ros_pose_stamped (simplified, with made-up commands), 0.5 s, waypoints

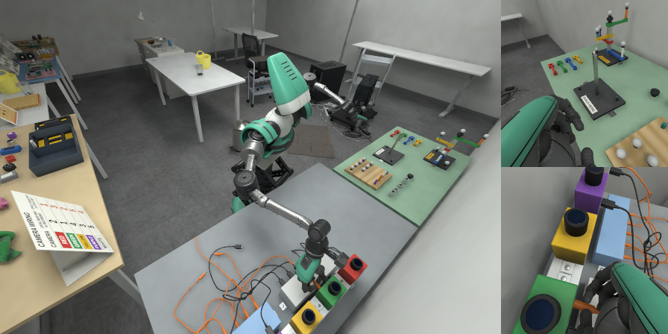R 586 -588 970, 49 19 -85, -35 -86 -38, 1, tips 14 36 105, 18 58 109, 6 46 63, -10 44 56, -22 42 51. L 439 470 991, 44 -20 -87, -42 -91 -1, 14, tips 17 -27 107, 17 -68 108, 6 -43 74, -10 -40 66, -21 -39 59. Base. Camera 543 -940 1748, -43 60 -68, 80 60 2
right_pose: {position: {x: 0.5865, y: -0.5880, z: 0.9701}, orientation: {x: -0.937, y: 0.220, z: -0.224, w: 0.152}}
right_gripper: {position: 0.0007}
right_thumb: {thumb_x: 0.0141, thumb_y: 0.0359, thumb_z: 0.1055}
right_index: {index_x: 0.0182, index_y: 0.0575, index_z: 0.1091}
right_middle: {middle_x: 0.0064, middle_y: 0.0456, middle_z: 0.0627}
right_ring: {ring_x: -0.0102, ring_y: 0.0435, ring_z: 0.0560}
right_little: {little_x: -0.0218, little_y: 0.0420, little_z: 0.0510}
left_pose: {position: {x: 0.4394, y: 0.4700, z: 0.9909}, orientation: {x: 0.945, y: -0.210, z: 0.245, w: 0.051}}
left_gripper: {position: 0.0135}
left_thumb: {thumb_x: 0.0167, thumb_y: -0.0270, thumb_z: 0.1065}
left_index: {index_x: 0.0173, index_y: -0.0679, index_z: 0.1082}
left_middle: {middle_x: 0.0060, middle_y: -0.0432, middle_z: 0.0738}
left_ring: {ring_x: -0.0098, ring_y: -0.0400, ring_z: 0.0665}
left_little: {little_x: -0.0215, little_y: -0.0394, little_z: 0.0590}
base: {forward: 0.0000, left: 0.0000, turn_left: 0.000}

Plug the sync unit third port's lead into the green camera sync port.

right_pose: {position: {x: 0.5598, y: -0.5781, z: 0.9886}, orientation: {x: -0.937, y: 0.217, z: -0.227, w: 0.154}}
right_gripper: {position: 0.0106}
right_thumb: {thumb_x: 0.0161, thumb_y: 0.0289, thumb_z: 0.1065}
right_index: {index_x: 0.0170, index_y: 0.0669, index_z: 0.1072}
right_middle: {middle_x: 0.0064, middle_y: 0.0434, middle_z: 0.0701}
right_ring: {ring_x: -0.0102, ring_y: 0.0422, ring_z: 0.0602}
right_little: {little_x: -0.0219, little_y: 0.0408, little_z: 0.0551}
left_pose: {position: {x: 0.4402, y: 0.4700, z: 0.9903}, orientation: {x: 0.945, y: -0.209, z: 0.244, w: 0.052}}
left_gripper: {position: 0.0144}
left_thumb: {thumb_x: 0.0168, thumb_y: -0.0271, thumb_z: 0.1065}
left_index: {index_x: 0.0170, index_y: -0.0671, index_z: 0.1085}
left_middle: {middle_x: 0.0060, middle_y: -0.0440, middle_z: 0.0730}
left_ring: {ring_x: -0.0098, ring_y: -0.0399, ring_z: 0.0664}
left_little: {little_x: -0.0215, little_y: -0.0394, little_z: 0.0588}
base: {forward: -0.0001, left: 0.0000, turn_left: 0.000}
